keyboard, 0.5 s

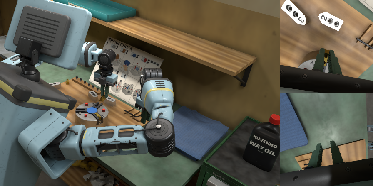R 109 732 1040, 1 100 -1, -68 0 -73, 22. L -93 788 1308, 0 100 0, 92 0 -39, 11. Base. Camera 893, 6 50 86, 99 -11 0

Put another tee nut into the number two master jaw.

L> f6 w1 k1 e1 j1 x11
